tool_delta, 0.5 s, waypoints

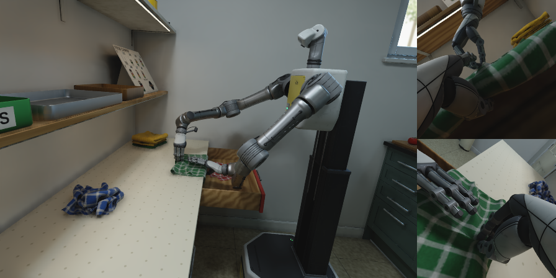R -132 480 1290, -2 100 -3, -4 -3 -100, 0, tips 18 45 133, 25 59 135, 6 57 135, -11 53 132. L -12 557 1252, -66 73 18, 70 69 -19, 91, tips 19 -53 131, 29 -155 105, 5 -165 110, -19 -157 105. Base. Camera 1313, 2 26 97, 100 -7 0

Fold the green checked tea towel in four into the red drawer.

R501499501499500501500t500506498i499494498m500497498r500501500 L501505490500500500498t501498499i500500500m500500500r500501500 B500500500
